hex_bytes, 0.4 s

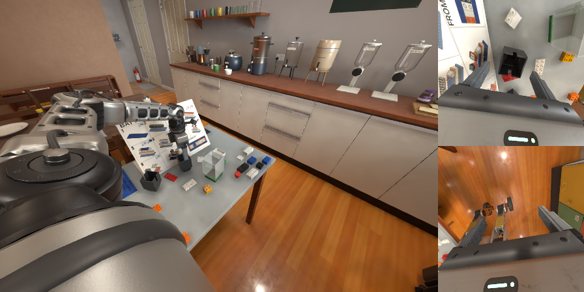R 347 320 -108, 0 100 0, 71 0 -71, 110. L -179 460 545, 0 100 0, 51 0 -86, 86. Base. Head 45 38. Camera 580, 0 61 79, 100 0 0

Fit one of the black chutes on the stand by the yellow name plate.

8008008008008008000007F48229F7800800800375800800800800800
